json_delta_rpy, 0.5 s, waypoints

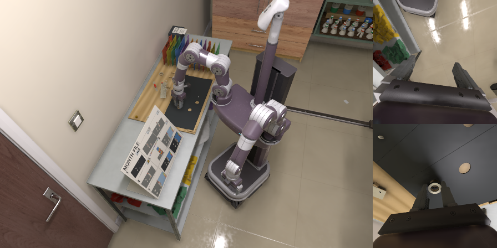R 214 -444 39, 12 2 -99, -18 98 0, 31. L 403 228 113, 0 0 -100, 0 100 0, 94. Base. Camera 885 560 1482, -34 -47 -81, -76 65 -6

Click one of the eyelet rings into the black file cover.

{"right": {"position": {"x": -0.2, "y": 0.4, "z": -13.1}, "rotation": {"roll": -0.3, "pitch": 0.0, "yaw": -0.9}, "grip": 0.00}, "left": {"position": {"x": -0.3, "y": 0.0, "z": 0.9}}, "base": {"forward": 0.0, "left": 0.1, "turn_left": 0.0}}
